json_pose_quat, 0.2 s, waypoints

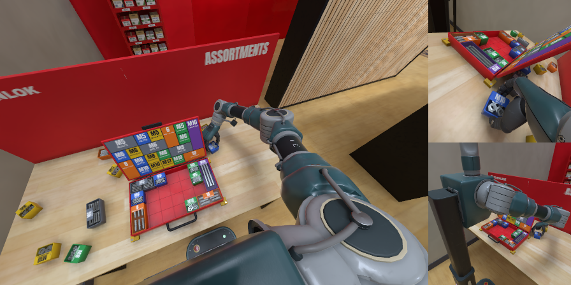R 543 -171 36, -17 -5 -98, -31 95 0, 48, tips 15 15 124, 24 79 125, 7 78 125, -10 40 61, -21 39 55. Base. Head -20 55. Camera 122 -28 711, 54 -19 -82, -34 -94 0
{"arm": {"position": [0.543, -0.171, 0.036], "rotation": [0.088, 0.154, -0.984, 0.014], "gripper": 0.048, "thumb": [0.015, 0.015, 0.124], "index": [0.024, 0.079, 0.125], "middle": [0.007, 0.078, 0.125], "ring": [-0.010, 0.040, 0.061], "little": [-0.021, 0.039, 0.055]}, "base": [0.000, 0.000, 0.000], "head": [-0.348, 0.961]}

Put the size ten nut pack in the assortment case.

{"arm": {"rotation": [0.087, 0.153, -0.984, 0.016], "gripper": 0.033, "thumb": [0.016, 0.034, 0.121], "index": [0.023, 0.069, 0.124], "middle": [0.006, 0.068, 0.123], "ring": [-0.010, 0.040, 0.059], "little": [-0.021, 0.039, 0.054]}, "head": [-0.342, 0.961]}
